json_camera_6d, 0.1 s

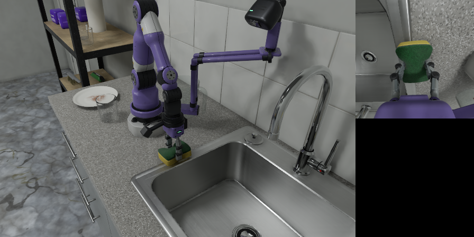R -12 108 864, 2 84 54, -55 -44 70, 42. Camera 1491, -1 -84 -54
{"arm": {"position": [-0.012, 0.108, 0.864], "rotation": [-0.832, 0.313, -0.458, -0.555, -0.443, 0.704], "gripper": 0.042}}

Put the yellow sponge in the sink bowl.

{"arm": {"position": [-0.016, 0.096, 0.848], "rotation": [-0.832, 0.303, -0.465, -0.555, -0.441, 0.705], "gripper": 0.039}}
